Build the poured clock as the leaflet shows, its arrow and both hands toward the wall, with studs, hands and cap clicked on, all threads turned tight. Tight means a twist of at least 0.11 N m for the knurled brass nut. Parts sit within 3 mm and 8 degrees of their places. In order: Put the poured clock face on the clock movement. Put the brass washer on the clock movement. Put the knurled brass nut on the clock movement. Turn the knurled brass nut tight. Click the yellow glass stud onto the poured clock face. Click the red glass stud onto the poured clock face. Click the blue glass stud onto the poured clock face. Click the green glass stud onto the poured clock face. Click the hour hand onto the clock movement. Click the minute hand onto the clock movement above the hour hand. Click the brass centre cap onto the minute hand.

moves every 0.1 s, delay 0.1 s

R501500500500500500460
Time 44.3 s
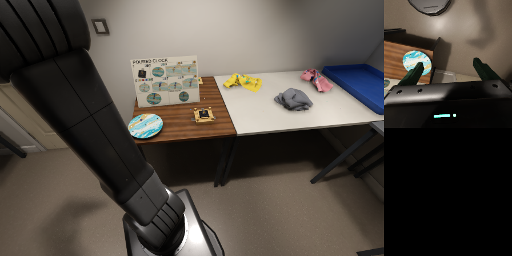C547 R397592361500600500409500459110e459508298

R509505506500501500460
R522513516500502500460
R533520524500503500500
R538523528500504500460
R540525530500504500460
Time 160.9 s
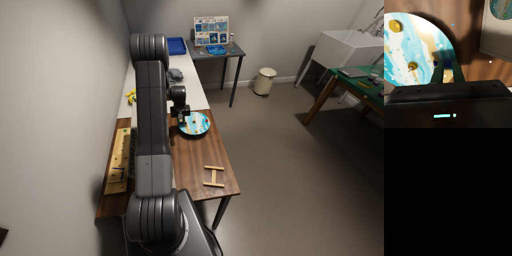C547 R485678430499600509401501484028e473547369

hold
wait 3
R501499499
hold
hold
hold
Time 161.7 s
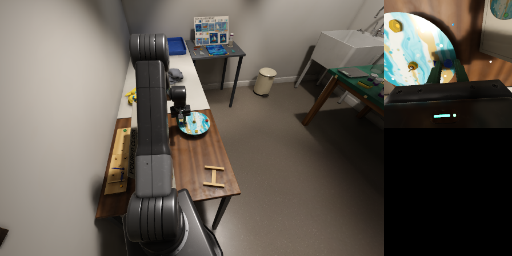C547 R486678430499600509401501484028e473547369

R499486498
R496473498500499500503
R487463498500495500500
R477461497500492500500
R468459497500489500500
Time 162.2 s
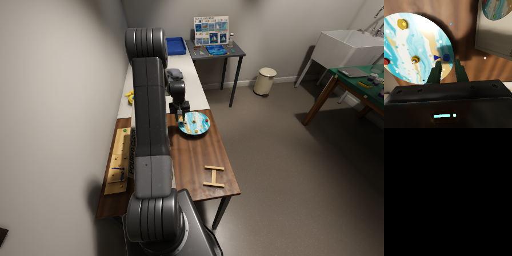C547 R482667430499600509402501480031e471539361

R464459496499488500500
R462458496499487500500
R462458496500486500500
R463459496500486500500
R463459496500487500500
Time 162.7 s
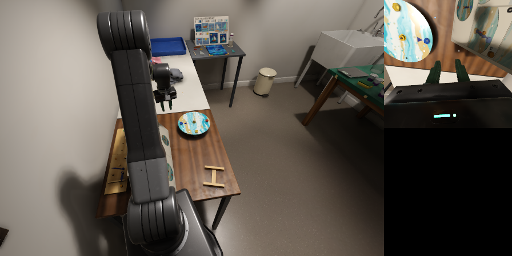C547 R463645428497600508410501457031e463529349

R461459496500487501500
R460461496500487501500
R458465496500486500500
R454470495500486500500
R450478494499487500500
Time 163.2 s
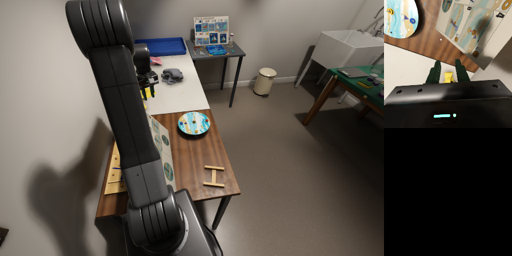C547 R441625427495600507423501436031e456524340

R448488494499488500500
R448503494500490501500
R449515494500491501500
R454527494500493500500
R460535496500495500500
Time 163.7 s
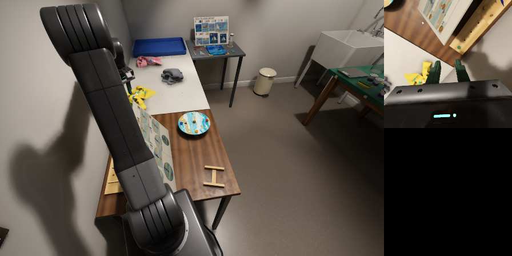C547 R414625424494600505437500422031e444529342

R468542498500496501500
R475547499500497501500
R482551500
R488553501
R492554501
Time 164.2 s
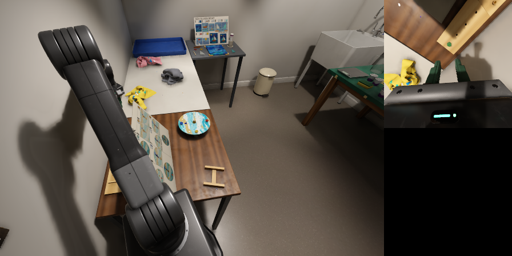C547 R399650424494600505441500419031e432542350

R494554500
R497553500
R499552500
R501543500
R501531499
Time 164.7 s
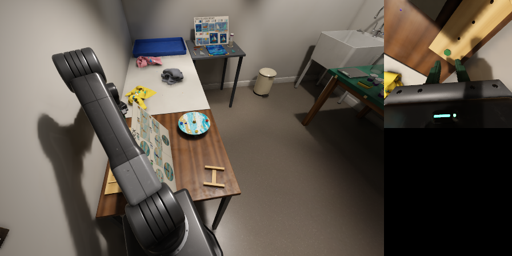C547 R397679424494600504441500419031e425558359

R501516499
hold
hold
hold
R501502500
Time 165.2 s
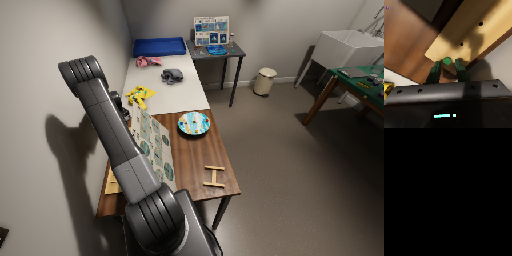C547 R397685424493600505441500419031e424560361

R501506501
R501507501
R501505500
R501503499
R501502499
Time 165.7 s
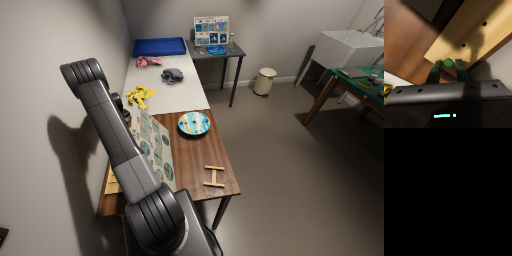C547 R397688425493600505441500419031e424562362

hold
hold
R500499499501500500469
hold
hold
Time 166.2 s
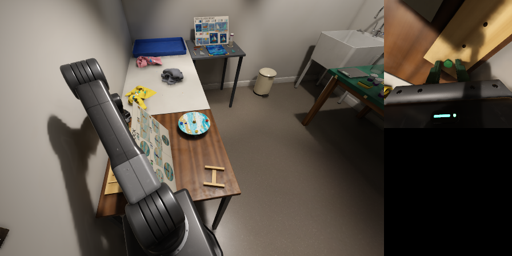C547 R397688425493600505441501419031e423562362

hold
hold
hold
hold
hold
R501486500
